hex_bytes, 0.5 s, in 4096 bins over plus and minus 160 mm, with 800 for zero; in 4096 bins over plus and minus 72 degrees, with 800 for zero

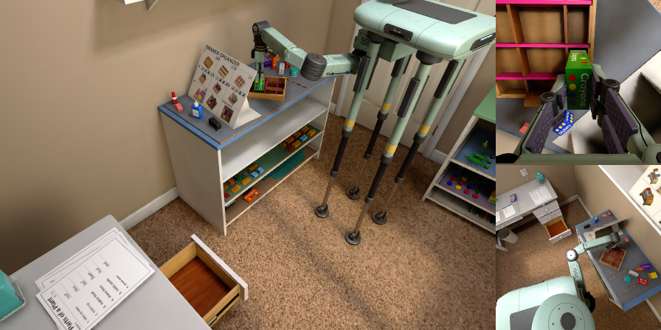R 70 806 1554, 0 100 0, -16 0 -99, 26. Base. Camera 1695, 0 69 72, 100 -1 0

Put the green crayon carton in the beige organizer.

7F580B97F800800800DBB800800800
